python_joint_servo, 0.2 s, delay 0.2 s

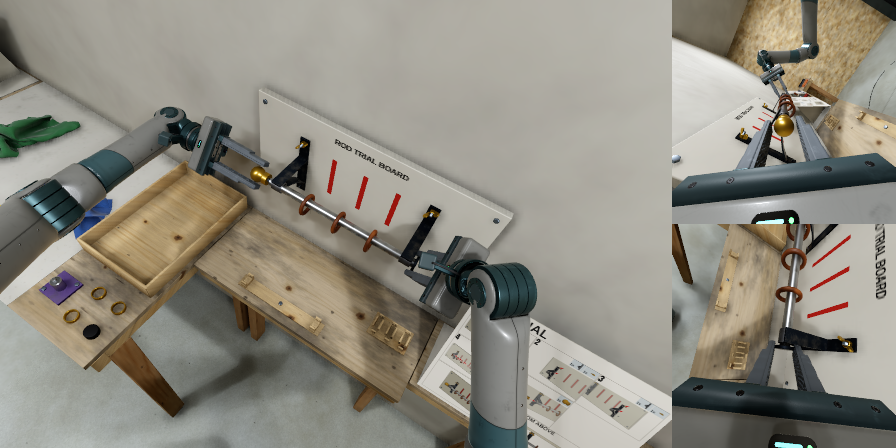R joints 46 21 -27 106 50 -95 125, 701 -98 318, 43 45 -78, 86 5 50, 33. L joints 45 41 -29 53 138 -92 37, 679 305 319, 5 -100 0, -62 -4 -79, 45. Torso joints 910. Base. Camera 231 -115 951, 56 25 -79, 56 -82 14
right.servo_j([0.811, 0.367, -0.475, 1.851, 0.880, -1.657, 2.184])
right.gripper.move(0.033)
left.servo_j([0.786, 0.708, -0.511, 0.927, 2.414, -1.610, 0.652])
left.gripper.move(0.045)
torso.move(0.910)
base.move(0.000, 0.000, 0.000)

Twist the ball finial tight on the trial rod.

right.servo_j([0.812, 0.367, -0.476, 1.849, 0.879, -1.658, 2.184])
right.gripper.move(0.023)
left.servo_j([0.836, 0.759, -0.691, 0.924, 2.552, -1.563, 1.614])
